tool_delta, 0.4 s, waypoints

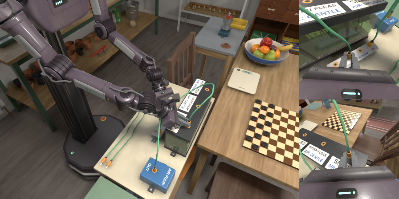R 145 664 496, 77 64 3, 3 1 -100, 12. L 87 782 641, 33 64 -70, -90 0 -43, 12. Base. Camera 835, -1 73 69, 100 1 0

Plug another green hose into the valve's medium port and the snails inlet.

R481500511499499499488 L482500509499495498488 B500501500
